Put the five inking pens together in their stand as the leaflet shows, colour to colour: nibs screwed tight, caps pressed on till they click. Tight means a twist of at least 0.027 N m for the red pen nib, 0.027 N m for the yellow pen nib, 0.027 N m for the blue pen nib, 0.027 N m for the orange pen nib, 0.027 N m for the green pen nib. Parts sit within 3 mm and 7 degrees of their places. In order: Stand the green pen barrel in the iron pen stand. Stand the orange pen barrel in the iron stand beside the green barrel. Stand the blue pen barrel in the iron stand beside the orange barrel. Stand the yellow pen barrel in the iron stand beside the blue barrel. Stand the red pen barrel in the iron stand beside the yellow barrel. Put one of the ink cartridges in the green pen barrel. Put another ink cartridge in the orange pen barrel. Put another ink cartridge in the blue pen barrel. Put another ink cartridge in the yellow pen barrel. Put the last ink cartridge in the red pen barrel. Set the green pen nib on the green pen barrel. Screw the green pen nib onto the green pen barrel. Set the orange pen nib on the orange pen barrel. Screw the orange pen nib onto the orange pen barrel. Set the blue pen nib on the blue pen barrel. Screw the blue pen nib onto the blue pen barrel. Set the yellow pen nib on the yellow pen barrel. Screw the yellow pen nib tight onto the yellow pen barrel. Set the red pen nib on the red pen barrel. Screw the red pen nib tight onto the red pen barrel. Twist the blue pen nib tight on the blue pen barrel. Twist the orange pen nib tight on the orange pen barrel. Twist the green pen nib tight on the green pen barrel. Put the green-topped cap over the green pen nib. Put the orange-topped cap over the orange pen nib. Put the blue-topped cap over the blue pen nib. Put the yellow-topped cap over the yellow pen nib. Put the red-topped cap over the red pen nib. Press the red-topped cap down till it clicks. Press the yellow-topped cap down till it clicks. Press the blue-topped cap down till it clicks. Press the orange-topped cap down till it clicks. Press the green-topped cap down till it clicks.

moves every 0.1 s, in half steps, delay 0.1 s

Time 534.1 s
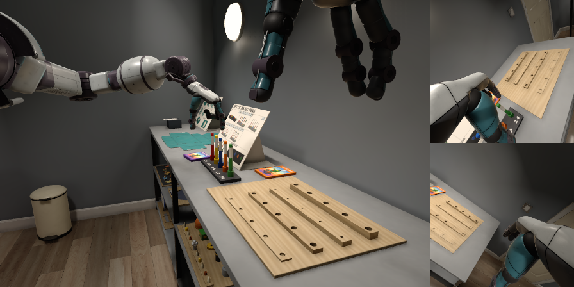C514 R529503327500600500593500537119t521486652i530630654m506630655e439451221 L489545507500600501402500521064t521500653i522384654m509446593e355507544

L463480487
L483492494
hold
hold
hold
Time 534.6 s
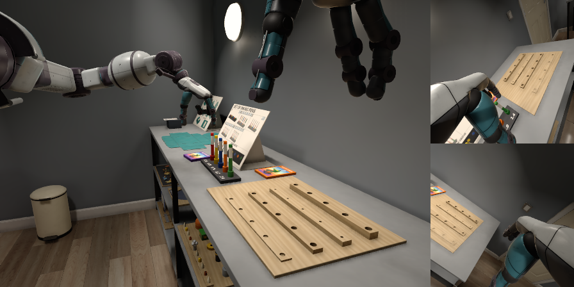C514 R529503327500600500593500537119t521486652i530630654m506630655e439451221 L484542505500600500402500521064t521500653i522384654m509446593e351504544

hold
hold
hold
hold
hold
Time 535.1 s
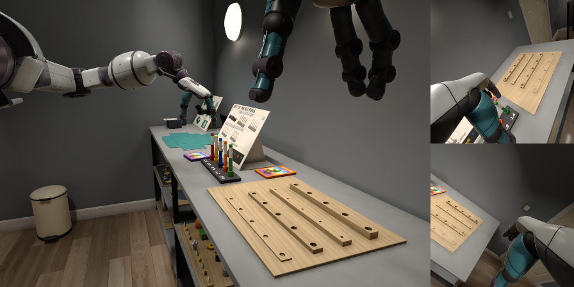C514 R528503326500600500593500537119t521486652i530630654m506630655e439451221 L484542505500600500402500521064t521500653i522384654m509446593e351504544

hold
hold
hold
hold
hold
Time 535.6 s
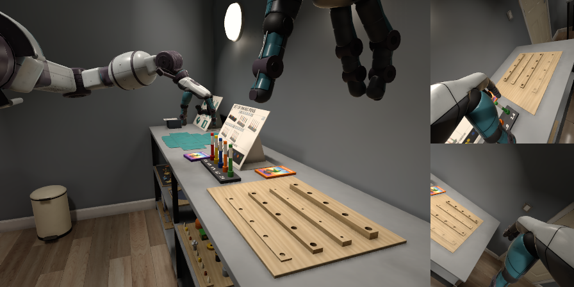C514 R528503326500600500593500537119t521486652i530630654m506630655e439451221 L484542505500600500402500521064t521500653i522384654m509446593e351504544

done
